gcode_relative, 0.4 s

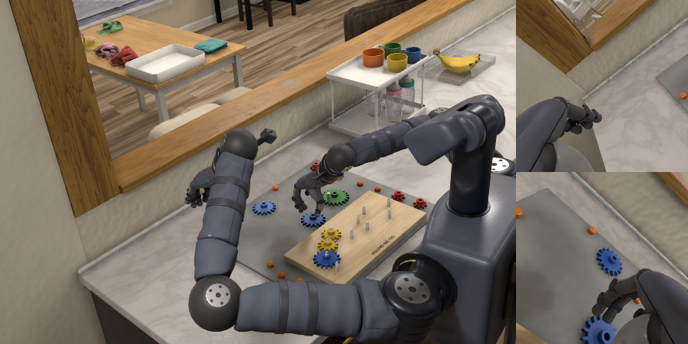R 551 -201 87, 0 -2 -100, 99 -10 0, 34, tips 15 22 124, 24 71 125, 7 71 125, -10 40 66, -21 39 59. L 540 159 320, 0 0 -100, -99 13 0, 96, tips 15 12 123, 21 -106 124, 4 -106 125, -13 -107 122, -28 -104 102. Base. Camera -274 998 1109, 55 -66 -52, -80 -59 -10

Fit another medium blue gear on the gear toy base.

T1 G91 G1 X92.8 Y-13.4 Z-15.5 A0.8 B0.2 C-4.2 S34.1
